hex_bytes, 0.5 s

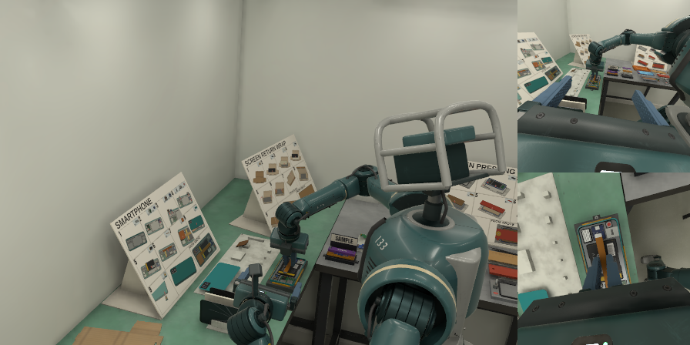R 151 886 1517, 11 94 33, 95 0 -32, 11. L 72 682 1076, 27 10 96, 96 10 -28, 110. Base. Camera 936, 2 36 93, 100 -6 0

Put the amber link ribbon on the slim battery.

7DA8008687F680081CEB4800800800800800800000800800800
